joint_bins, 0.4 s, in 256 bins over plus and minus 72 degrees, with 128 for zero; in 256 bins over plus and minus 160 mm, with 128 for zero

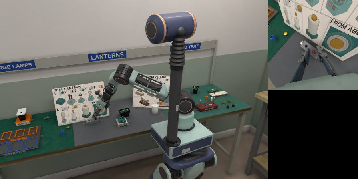R joints -65 61 -46 96 -79 -37 -86, 575 395 60, 38 39 -84, 72 -69 0, 30. Torso joints 376. Base. Camera -801 632 907, 84 -34 -42, -39 -92 -2

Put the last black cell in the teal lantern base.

128 128 128 128 128 128 128 0 128 128 128 128
